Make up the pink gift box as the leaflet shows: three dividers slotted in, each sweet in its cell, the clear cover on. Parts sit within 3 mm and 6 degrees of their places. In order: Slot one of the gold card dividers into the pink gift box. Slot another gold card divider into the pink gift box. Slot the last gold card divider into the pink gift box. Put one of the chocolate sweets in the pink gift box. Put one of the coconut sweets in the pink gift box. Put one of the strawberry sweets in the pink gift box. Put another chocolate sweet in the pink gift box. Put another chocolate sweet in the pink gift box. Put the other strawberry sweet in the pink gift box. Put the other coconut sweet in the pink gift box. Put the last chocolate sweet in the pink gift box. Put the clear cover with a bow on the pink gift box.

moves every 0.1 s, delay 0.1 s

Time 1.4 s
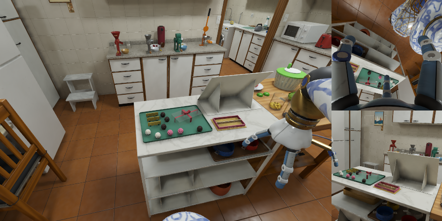C537 R582600321500600501403500476142t500418647i571541647m429541647e549540247

hold
B502498500
B508494499
B516488499
B524482498
B530477497
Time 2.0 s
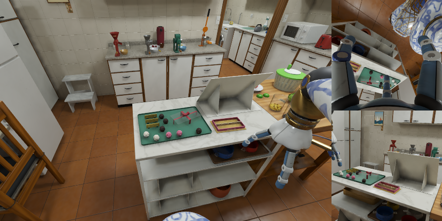C537 R582600321500600501403500476142t500418647i571541647m429541647e548540245

B536473497
B541469497
B544466496
B547464496
B548464496
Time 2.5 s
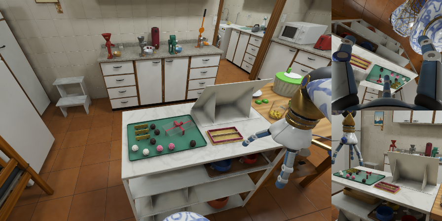C537 R582600321500600501403500476142t500418647i571541647m429541647e547540244

B547464496
B545466496
B541468496
B537472496
B532476497
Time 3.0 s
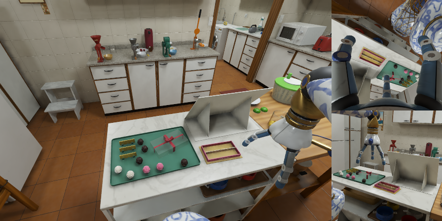C538 R582600321500600501403500476142t500418647i571541647m429541647e548540244

B525481498
B517487499
B509493499
hold
hold
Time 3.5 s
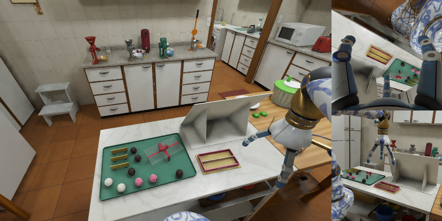C537 R582600321500600501403500476142t500418647i571541647m429541647e549540246

hold
hold
hold
R500499501500501500500
R500496504501504499500
R500493508501509498500
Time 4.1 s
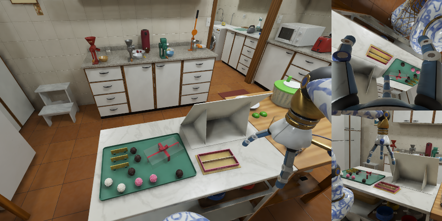C537 R582600321500600501403500477142t500418647i571541647m429541647e549540247

R500489512502513497500
R500486517503518497500
R499483520504522497500e493496513
R497481524505525496500e493496515
R496479529507528496500
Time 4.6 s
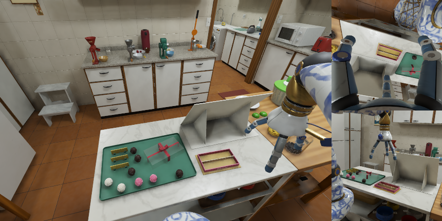C537 R582593329505600505400505506142t500418647i571541647m429541647e545538253

R493478533508531497500
R491477536509533497500
R489477540511535498500
R486478543513537500500
R482480545514538501500
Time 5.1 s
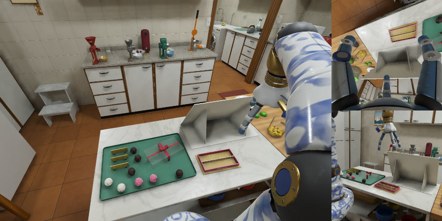C537 R578580348516598513422505563142t500418647i571541647m429541647e538535266

R480482546515537503500
R478485547516537505500
R476488548516537506500
R474491548516536508500e491507532
R472495547516535510500e494508531
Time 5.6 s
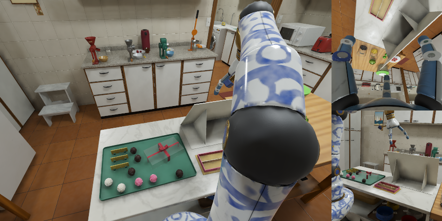C537 R567571374523594525484479596142t500418647i571541647m429541647e531537284

R473498544515533512500e494509530
R473500542514531513500e495509528
R475502539513529513500e496510526
R476504535512527513500e496511523
R477505532511525513500e497511521
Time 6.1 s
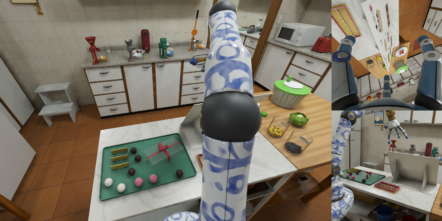C537 R552570398520592534549460578142t500418647i571541647m429541647e527542302

R479505528510523514500e498510519
R483505524508520513500e499509516
R485505520506516511500e500507513
R488504516505513509500e500506510
R491503511504511507500e500505507
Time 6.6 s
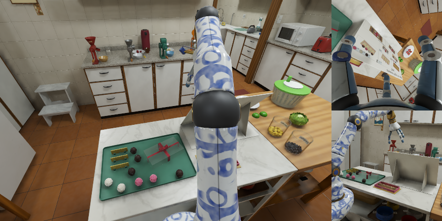C537 R540573413514590540584468544142t500418647i571541647m429541647e526548313

R494502507503507505500
R497501504502503503500
R499500502
R500500500500500500500
R500500500
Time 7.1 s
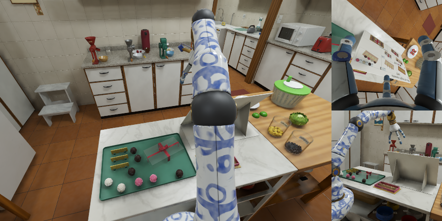C537 R537574417511590543591473532142t500418647i571541647m429541647e526550315

hold
R499501499t500503500i497498500m503498500
R492504497499497500500t500509500i492496500m508496500
R482508495498493499500t500512500i490494500m510494500
R471513492497490498500t500510500i491495500m509495500
R464516489496487498500t500507500i491495500m509495500
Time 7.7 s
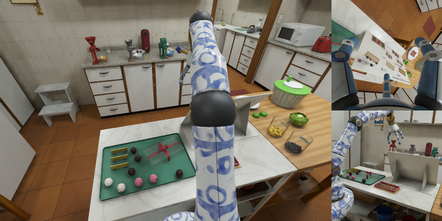C537 R533576415510590542589473537129t500427647i563536647m437537647e525549313

R460518487495486498500t500506500i491495500m509495500
R459519487495485498500t500505500i491495500m509495500
R459520486495485498500t500506500i491495500m509495500
R461520484495485498500t500507500i491494500m509494500
R462522482494485498500t500508500i491494500m509494500
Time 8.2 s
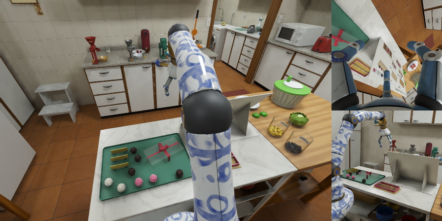C537 R512586408504593536575473561102t500438647i549529647m450529647e520546307

R463523480494485498500t500508500i490494500m510494500
R465523479495485499500t500508500i490494500m510494500
R467524477495485499500t500508500i489494500m511494500
R468525475495485498500t500508500i489494500m511494500
R468525474495485498500t500511500i489494500m511494500
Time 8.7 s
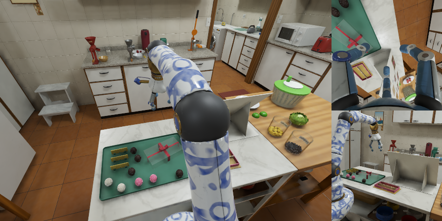C537 R491600397499596528553477582070t500450647i535520647m465520647e516544302

R470525473495486498500t500512499i488494499m511494499
R471526473495486498500t500513499i488494499m511494499
R472526472494485498500t500513500i495497500m505497500
R473526472494485498500t500512500i496497500m504498500
R473526471495485498500t500512500m503498500
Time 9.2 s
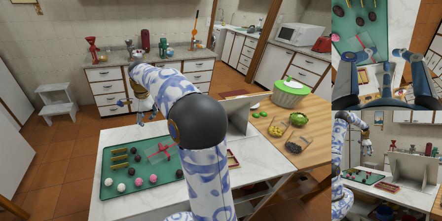C537 R475614381497598518526483595035t500469646i519511647m480511647e514543298

R474526471495485498500t500502499i494497498m506497498
R473526470495485498500t500504498i490495496m510494496
R473527471495485498500t500501500i499500500m501500500
R473527471495485498500t500505499i498498499m502499499
R474526472495486498500t500508498i495496497m505497497
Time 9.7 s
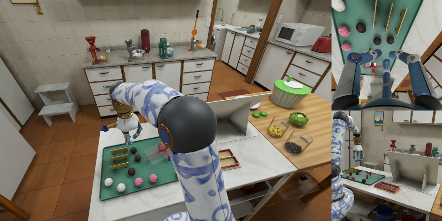C537 R460629364498600509497491600016t500479645i512507644m488507644e509544297

R477528476495487498500t500499501i503502502m497501502
R480527482495488499500t500500501i500500501m500500501
R487522489497492500500t500497502i506504503m494503503
R492516493499496500500
R496508497i504502501
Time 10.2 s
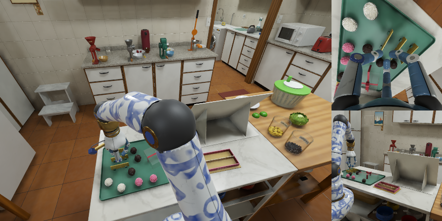C537 R448644352500600500474500597016t500481646i513508646m487508645e502548301

hold
Rm499501500
hold
hold
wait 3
R502505499
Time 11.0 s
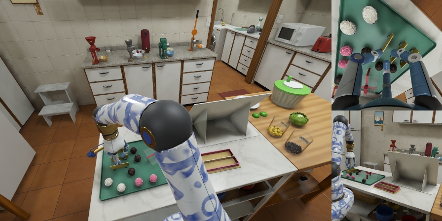C537 R447646352500600500473500596023t500481647i517510647m483510646e501548302

R503510497
R502513498
R501514498
R500512499
R500508500
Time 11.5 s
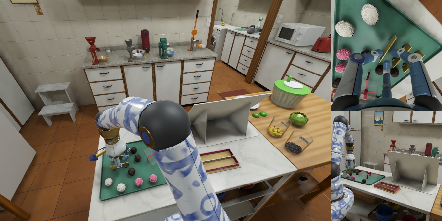C537 R448651351500600500473500596023t500481647i517510647m483510646e500549303

R500505500
hold
hold
hold
Rt500505500i496498500m504498500
hold
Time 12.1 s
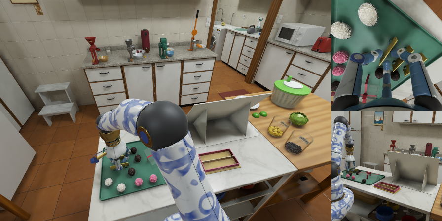C537 R448654351500600500473500596022t500481647i517510647m483510646e500550303

Rt500505500i496498500m504498500
Rt500505500i495497500m504497500
Rt500505500m504497500
Rt500505500i495497500m504497500
Rt500505500i495497500m505498500
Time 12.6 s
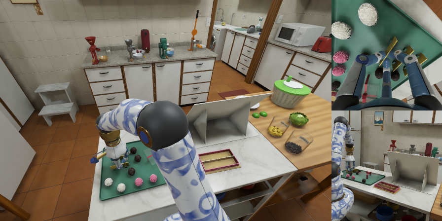C537 R448654351500600500473500596007t500489647i510506647m489506647e500550303

Rt500500499i499499500m505497500
Rm505497499
Rt500504498i496497498m503497498
Rt500510497i490494495m506496496
Rt500514494i486491491m510493492
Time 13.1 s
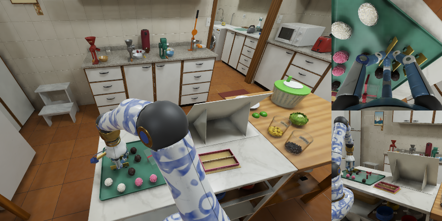C537 R448654351500600500473500596002t500490647i508505647m493505647e500550303

Rt500513493i486491491m512492491
Ri487490491
Rt500512494m511491492
hold
hold
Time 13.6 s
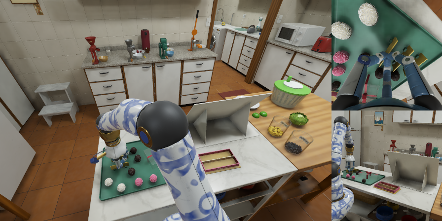C537 R448654351500600500473500596000t500492647i506505646m494505646e500550303

R501490500
R502480500500499500500
R507472500500495500500i487491492m512492492
R514469500500489500500
R530478500499485500500
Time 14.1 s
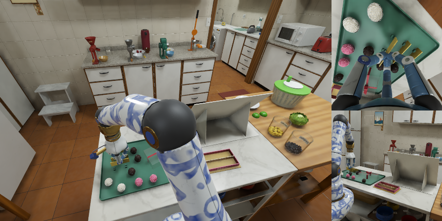C537 R450644351500600501468499595000t500492647i505505646m494504646e503547301

R544491500499483500500i487491491
R550498500500482500500
R551499499500482500500
R551499500499482499500
R551500501499482499500
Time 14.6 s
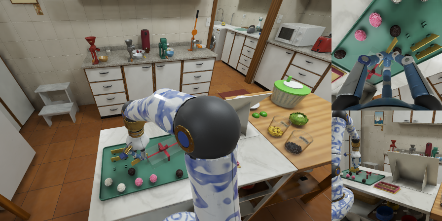C537 R475640351499600501438499579000t500492647i505505646m494504646e516540293

R551500501500482500500
R551500501500482500500
R551500502499482499500
R551500504499481499500
R551500505500481499500
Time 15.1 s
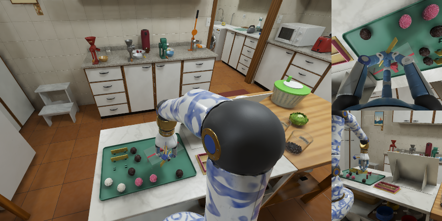C537 R503640352498600500415499553000t500492647i505505646m494504646e526537285

R551500505500482499500
R551500506500482499500
R550499507500482500500
R550499508500482500500
R550500509500482499500
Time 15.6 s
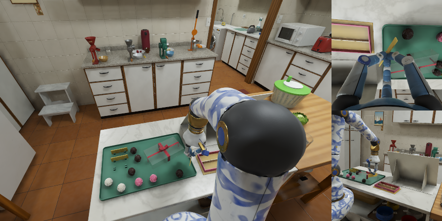C537 R531640356498600500402498520000t500492647i505504646m494504646e531537285

R550500509500481499500
R549501508500482500500
R543508507501484500500
R535514507501485499500
R524515505500490499500
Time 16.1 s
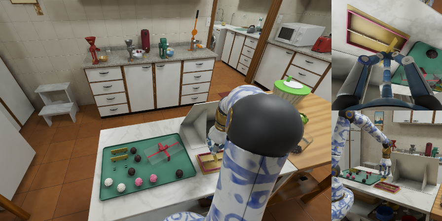C537 R557643360497600500401497487000t500492647i505504646m494504646e536539293

R514513503500495499500
R506507501
hold
R500500500
hold
hold
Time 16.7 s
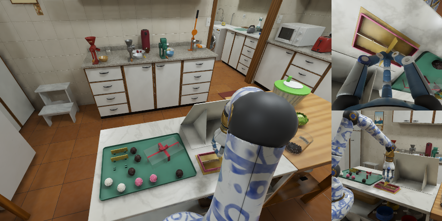C537 R563647362499600499402498480000t500492647i505504646m494504646e539541298

R500502500501499498500
R500504501501499496500
R499506500500500496500
R499507500
R500508500
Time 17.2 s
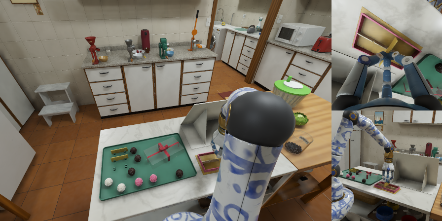C537 R563649362503600500402503479000t500492647i505504646m494504646e539541298

R500508500
R500508500
R500508500
R500505500
hold
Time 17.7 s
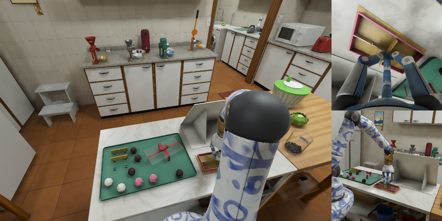C537 R563654362503600500402503479000t500492647i505504646m494504646e539542300

hold
Rt500506497i494495496m506496496
Rt500501500i499500500m501500500
Rt500499500i501500500m499500500
Rt500498500i501500500m499500500
Rt500498499i502501499m498501499
Rt500498499i503501499m498501499
